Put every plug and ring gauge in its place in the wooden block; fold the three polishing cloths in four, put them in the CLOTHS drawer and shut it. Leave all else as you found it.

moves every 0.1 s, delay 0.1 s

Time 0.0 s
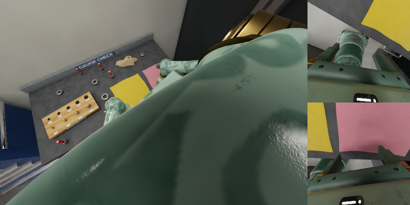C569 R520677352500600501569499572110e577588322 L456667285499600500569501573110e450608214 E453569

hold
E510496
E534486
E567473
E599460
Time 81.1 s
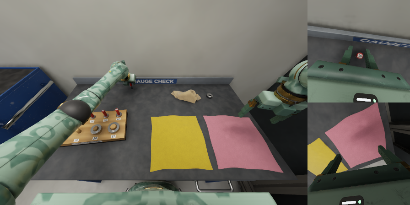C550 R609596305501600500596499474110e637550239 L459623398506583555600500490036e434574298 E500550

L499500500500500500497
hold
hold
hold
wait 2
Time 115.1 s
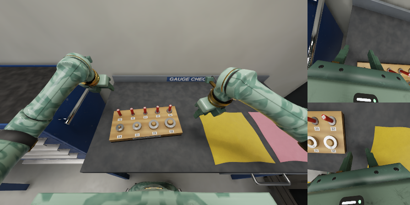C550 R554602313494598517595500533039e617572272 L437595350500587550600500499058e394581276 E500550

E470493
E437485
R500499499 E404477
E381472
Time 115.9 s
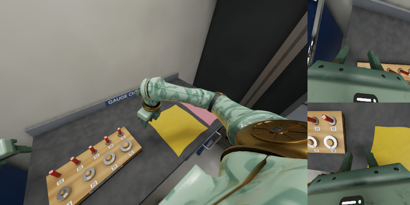C540 R482605326484598508546500589039e556576338 L371599272466587536573500568058e391585189 E457540

hold
hold
hold
hold
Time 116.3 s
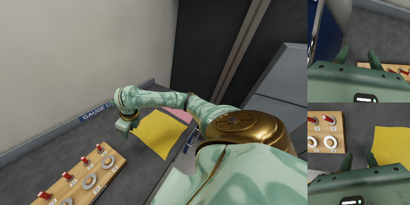C538 R471606323483598506536500593039e543576344 L367599257462587532565500576058e396586176 E450538

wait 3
E512504
E537511
E570520
E602528
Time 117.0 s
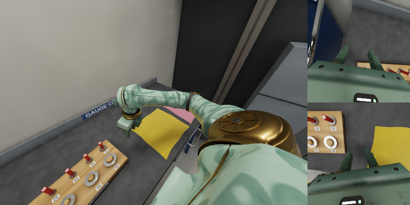C540 R479605325484598508543500590039e553576340 L370599268465587535571500570058e392585185 E455539

E623534
E629536
E619533
E593526
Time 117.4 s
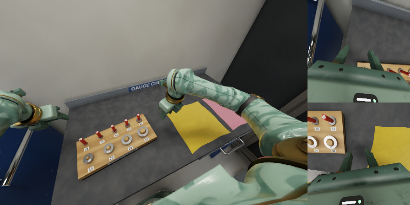C548 R530602324490598515583500556039e602572300 L408595329487587548597500526058e386582246 E485548

E558516
hold
hold
hold
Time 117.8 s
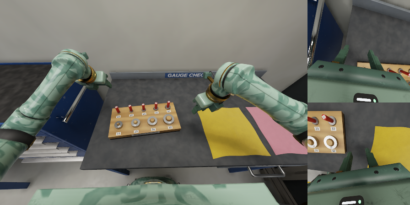C552 R554601314494598517594500533039e617571273 L437594350500587550600500500058e394580276 E500552

hold
hold
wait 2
B500497500
B499491500
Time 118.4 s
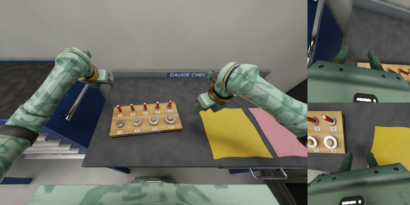C552 R554601314494598517595500533039e618571272 L437594351501587550600500499058e395580277 E500552

B498485500
B497478500
B496472499
B495466499
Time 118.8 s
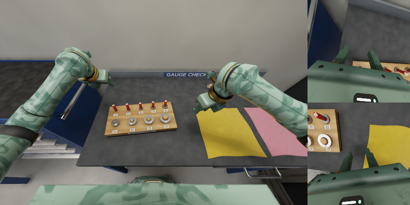C552 R554601314494598517595500533039e618571272 L437594351501587550600500499058e395580276 E500552

B495461499
B494456500
B494452500
B494449499
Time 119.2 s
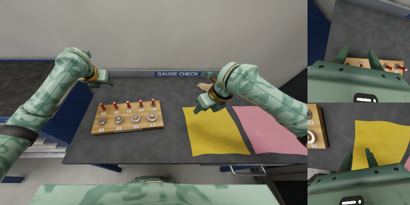C552 R554601314494598517595500533039e615571272 L437594351500587550600500499058e392580277 E500552

B493446499
B492444499
B492444499
B493444499
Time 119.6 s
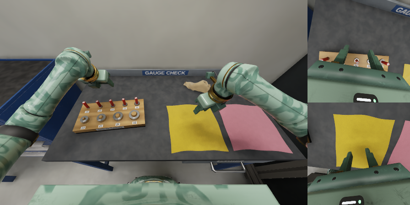C552 R554601314494598517595500533039e614571273 L437594351500587550600500499058e391580277 E500552

B493445499
B493447499
B493450499
B494453499
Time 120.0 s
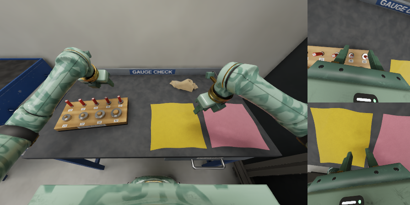C552 R554601314494598517595500533039e617571272 L437594351500587550600500499058e394580277 E500552

B494456499
B495461499
B496467500
B496473500
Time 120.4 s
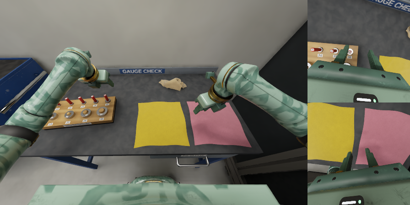C552 R554601314494598517595500533039e617571272 L437594351500587550600500499058e394580277 E500552

B497479500
B498486500
B499493499
hold
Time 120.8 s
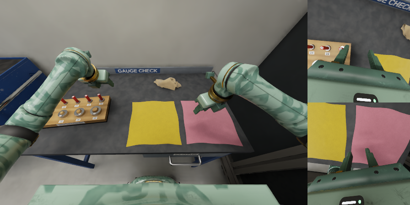C552 R554601314494598517595500533039e617571272 L437594351500587550600500499058e394580277 E500552

hold
hold
hold
R494501506499501500500 L508502492498501500500
